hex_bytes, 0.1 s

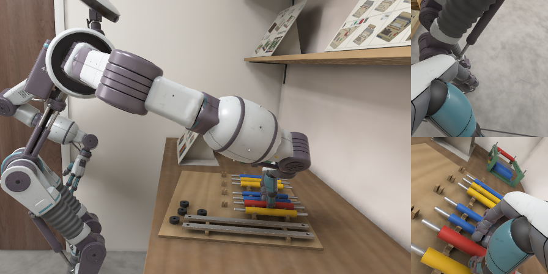R 226 414 917, 0 99 12, 5 -12 99, 26, tips 21 36 153, 33 82 154, 9 82 155. L -711 661 1561, -62 78 8, -40 -39 83, 119, tips 21 14 152, 30 -130 154, 6 -130 154. Base. Camera 1280, 1 23 97, 100 -6 0

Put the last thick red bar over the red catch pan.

800800800800800800C8D8058138018008008008007D77F5800800800800800800000800800800800800800800800800800800800
